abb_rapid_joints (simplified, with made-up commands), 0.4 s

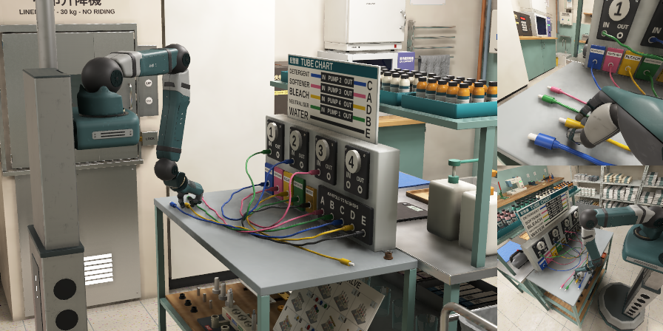R joints -35 79 117 -64 47, 405 281 14, 1 55 -84, 100 -2 0, 9, tips 16 29 124, 15 64 125, 6 43 75. Torso joints 880. Camera -391 -2022 707, 40 89 -22, 91 -41 0
MoveAbsJ [-34.7,78.9,116.9,-63.7,47.2], v10, fine, tool0;
g_MoveTo 9.4;
Set_thumb [16.3,29.3,124.3];
Set_index [15.3,64.0,125.1];
Set_middle [6.4,43.4,74.8];
Set_torso [879.7];

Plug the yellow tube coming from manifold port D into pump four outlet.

MoveAbsJ [-34.8,79.4,116.4,-63.3,47.3], v10, fine, tool0;
g_MoveTo 0.0;
Set_thumb [15.4,35.4,124.5];
Set_index [15.8,58.8,125.3];
Set_middle [5.5,43.0,75.0];
